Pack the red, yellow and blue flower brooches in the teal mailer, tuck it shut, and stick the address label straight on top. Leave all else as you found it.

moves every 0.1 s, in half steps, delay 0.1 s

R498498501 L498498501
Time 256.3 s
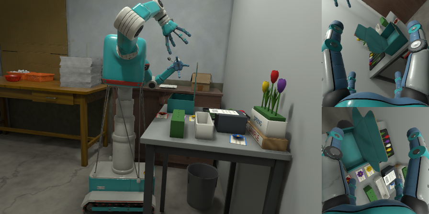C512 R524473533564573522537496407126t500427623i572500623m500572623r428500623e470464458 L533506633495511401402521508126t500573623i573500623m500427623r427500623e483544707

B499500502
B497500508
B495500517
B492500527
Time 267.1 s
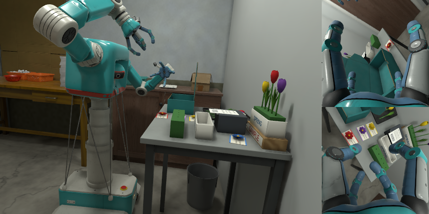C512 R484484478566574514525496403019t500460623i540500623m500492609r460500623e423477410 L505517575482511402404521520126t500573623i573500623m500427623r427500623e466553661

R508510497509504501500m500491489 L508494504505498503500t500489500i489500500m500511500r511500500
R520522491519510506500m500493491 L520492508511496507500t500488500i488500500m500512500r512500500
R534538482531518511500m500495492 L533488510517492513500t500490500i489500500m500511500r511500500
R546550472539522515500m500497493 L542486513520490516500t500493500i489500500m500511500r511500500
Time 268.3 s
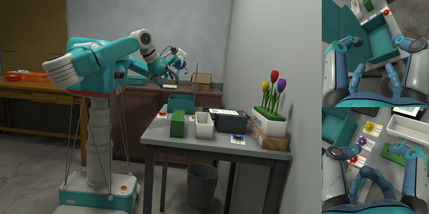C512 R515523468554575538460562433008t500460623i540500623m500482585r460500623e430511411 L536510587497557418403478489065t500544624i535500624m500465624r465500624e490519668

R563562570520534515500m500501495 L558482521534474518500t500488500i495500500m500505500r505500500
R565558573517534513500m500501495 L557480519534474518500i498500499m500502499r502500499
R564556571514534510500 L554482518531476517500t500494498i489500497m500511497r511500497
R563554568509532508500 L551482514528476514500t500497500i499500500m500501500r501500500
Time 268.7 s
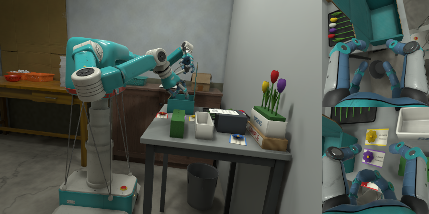C512 R530537483555576534438565455009t500460623i540500623m500483579r460500623e449523421 L549507592501575434411470465047t500532623i529500623m500471623r471500623e497503663

R557548557504528505500 L542484511525478511500t500495499i494500499m500506499r506500499
R550542542503524503500 L535486509522482508500t500500501i504500501m500496501r496500501
R537532530501518502500 L526490508516486505500t500499501
R525522519500512500500 L517492507512490504500t500500501
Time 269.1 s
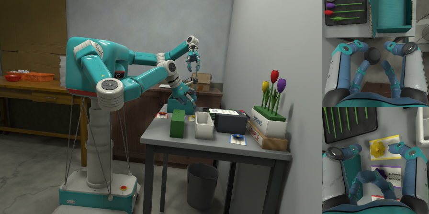C512 R541548492557578525429563469009t500460623i540500623m500483579r460500623e461531432 L557505594503585447420471448044t500530623i528500623m500472623r472500623e501494656

R512510511 L508494504507494502500t500499500
hold
hold
hold
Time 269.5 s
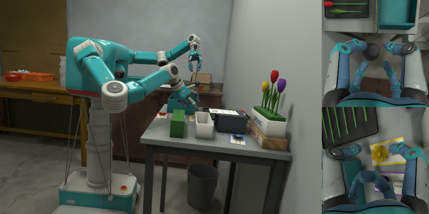C512 R543549493558578524428563470009t500460623i540500623m500483579r460500623e462532434 L558505595504586450421471445045t500529623i529500623m500471623r471500623e502492655

hold
hold
L497496499
L497494499
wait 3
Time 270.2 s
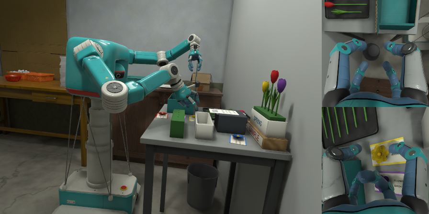C512 R543549493558578524428563470009t500460623i540500623m500483579r460500623e462532434 L558505595504586450421471445045t500529623i529500623m500471623r471500623e502492655

R507508502
R516520503
R514522504
R509520503
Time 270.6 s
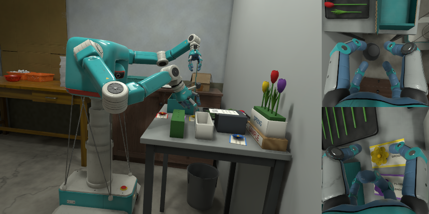C512 R545552494558578524428563471009t500460623i540500623m500483579r460500623e463533435 L558505595504586450421471445045t500529623i529500623m500471623r471500623e502492655

R505520503
R505522503
R506520504
R505516503
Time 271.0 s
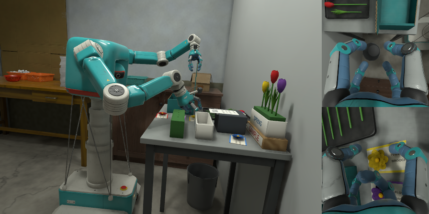C512 R547558494558578524428563471009t500460623i540500623m500483579r460500623e462536437 L558505595504586450421471445045t500529623i529500623m500471623r471500623e502492655

R503508501
hold
hold
hold
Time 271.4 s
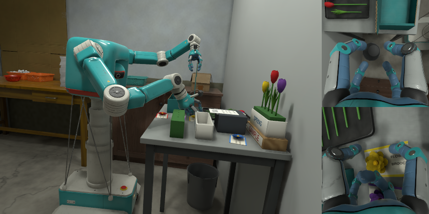C512 R548560495558578524428563471009t500460623i540500623m500483579r460500623e462536437 L558505595504586450421471445045t500529623i529500623m500471623r471500623e502492655

hold
Ri490500500r510500500
Ri494500502r506500502
Ri494500502r506500502
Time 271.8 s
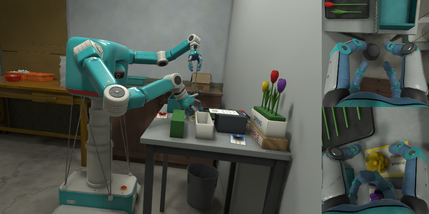C512 R548560495558578524428563471009t500460623i536500623m500483579r464500623e462536437 L558505595504586450421471445045t500529623i529500623m500471623r471500623e502492655

Ri493500501r507500501
Ri491500500r509500500
R498498501i490500499r510500499
Ri490500499r510500499
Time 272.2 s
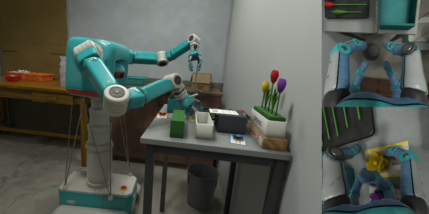C512 R548560495558578524428563471009t500460623i528500625m500483579r472500625e462536437 L558505595504586450421471445045t500529623i529500623m500471623r471500623e502492655

Ri490500499r510500499
Ri490500498r510500498
Ri489500497r511500497
Ri489500497r511500497
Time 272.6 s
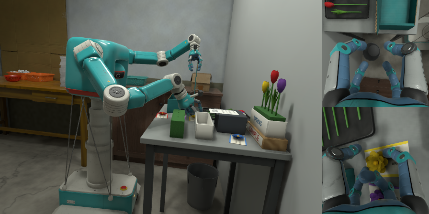C512 R548559495558577524428563471009t500460623i527500626m500483579r474500626e462536437 L558505595504586450421471445045t500529623i529500623m500471623r471500623e502492655

hold
R498494501
R497478499
R497458497500502500500
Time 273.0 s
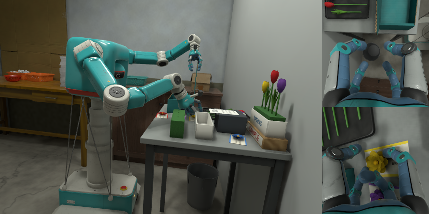C512 R548559495558578524428563471009t500460623i527500626m500483579r474500626e463535437 L558505595504586450421471445045t500529623i529500623m500471623r471500623e502492655

R490438489503506503500
R479424482505508509500
R468410473509514514500
R456402468510520516500
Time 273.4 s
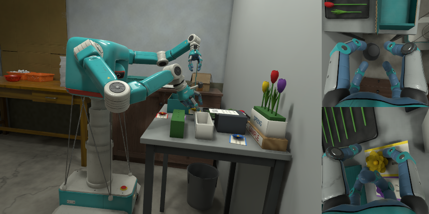C512 R545545492556579524424561476009t500460623i527500626m500483579r474500626e465528434 L558505595504586450421471445045t500529623i529500623m500471623r471500623e502492655

R443396475510524518500
R435400490511526520500
R434414524511532521500e535448503
R437434559510536524500e551428514
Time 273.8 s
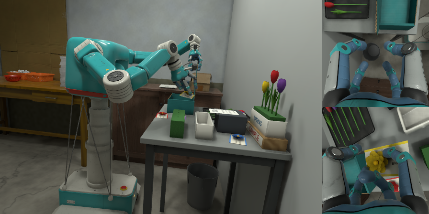C512 R532524488549585520414551496009t500460623i527500626m500483579r474500626e469517431 L558505595504586450421471445045t500529623i529500623m500471623r471500623e502492655

R455464591508540525500e569414536
R474494610508544523500e577416559
R493516618506548523500e577422578
R509524615506550523500e571426592
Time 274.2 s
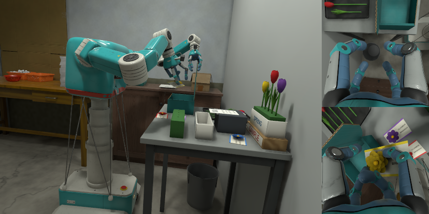C512 R523520509538592511410534526009t500460623i527500626m500483579r474500626e485499443 L558505595504586450421471445045t500529623i529500623m500471623r471500623e502492655

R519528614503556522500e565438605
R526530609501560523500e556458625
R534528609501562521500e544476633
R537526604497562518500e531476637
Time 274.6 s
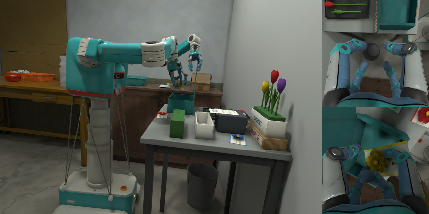C512 R528526533523597499425518563009t500460623i527500626m500483579r474500626e497489469 L559504595504586450421471445045t500529623i529500623m500471623r471500623e502492655

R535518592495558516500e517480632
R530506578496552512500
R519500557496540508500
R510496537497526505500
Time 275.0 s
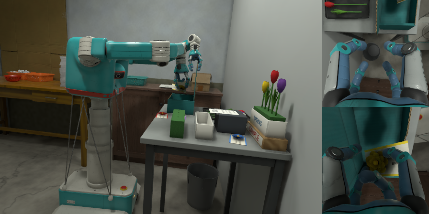C512 R535530552508599489455514588009t500460623i524500625m500483579r476500625e499486495 L558505595504586450421471445045t500529623i529500623m500471623r471500623e502492655

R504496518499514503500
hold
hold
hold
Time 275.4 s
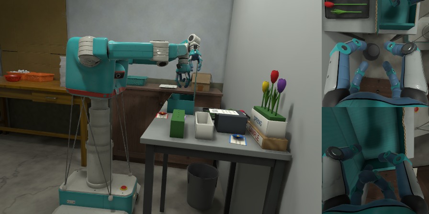C512 R536530555505599487463514592009t500460623i516500623m500483579r484500623e498485499 L558505595504586450421471445045t500529623i529500623m500471623r471500623e502492655

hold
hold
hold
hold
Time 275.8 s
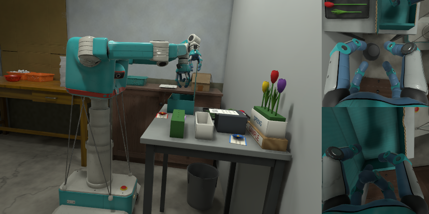C512 R536530555505599487463514592009t500460623i516500623m500483579r484500623e498485499 L558505595504586450421471445045t500529623i529500623m500471623r471500623e502492655

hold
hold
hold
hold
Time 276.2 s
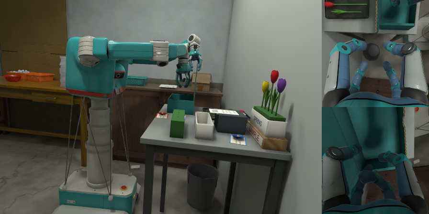C512 R536530555505599487463514592009t500460623i516500623m500483579r484500623e498485499 L558505595504586450421471445045t500529623i529500623m500471623r471500623e502492655

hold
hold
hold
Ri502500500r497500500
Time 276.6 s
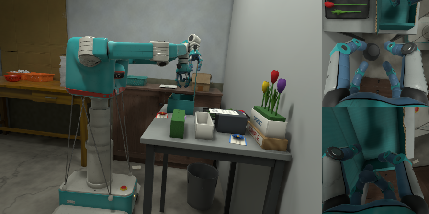C512 R536530555505599487463514592009t500460623i516500623m500483579r484500623e498485499 L558505595504586450421471445045t500529623i529500623m500471623r471500623e502492655

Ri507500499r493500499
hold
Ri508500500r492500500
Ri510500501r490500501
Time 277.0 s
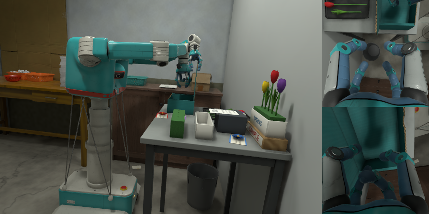C512 R536530555505599487463514592009t500460623i521500622m500483579r479500622e498485499 L558505595504586450421471445045t500529623i529500623m500471623r471500623e502492655

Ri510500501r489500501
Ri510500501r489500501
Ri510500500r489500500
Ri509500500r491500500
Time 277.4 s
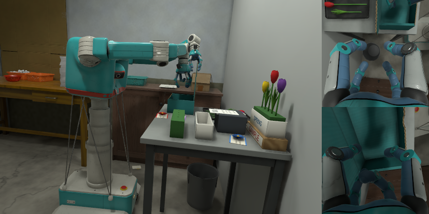C512 R536530555505599487463514592009t500460623i532500623m500483579r467500623e498485499 L558505595504586450421471445045t500529623i529500623m500471623r471500623e502492655

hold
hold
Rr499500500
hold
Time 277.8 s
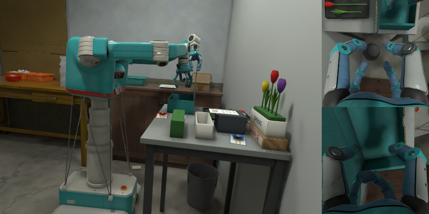C512 R536530555505599487463514592009t500460623i539500623m500483579r460500623e498485499 L558505595504586450421471445045t500529623i529500623m500471623r471500623e502492655

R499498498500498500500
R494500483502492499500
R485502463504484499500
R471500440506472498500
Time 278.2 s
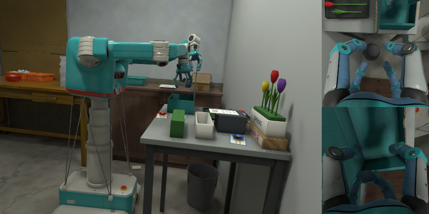C512 R535530553506599488459513590009t500460623i539500623m500483579r460500623e499486493 L558505595504586449421471445045t500529623i529500623m500471623r471500623e502492655

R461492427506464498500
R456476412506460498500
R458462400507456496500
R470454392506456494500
